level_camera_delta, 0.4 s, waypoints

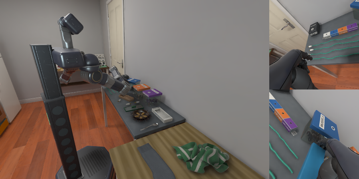R -131 474 1257, 0 100 1, 70 -1 71, 96, tips 15 -23 116, 22 117 118, 4 116 120, -12 117 116, -29 107 101. L -493 345 1417, 0 100 0, -57 0 -82, 72, tips 15 12 123, 15 -105 124, 6 -44 75, -10 -40 66, -22 -39 60. Base. Camera 559, 0 37 93, 100 -1 0

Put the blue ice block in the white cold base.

R557447431499479500500t498502501i500490504m500495502r500497502 L500500501500500500499t500500500i500500501m500500500r499500500l500500500 B500500500
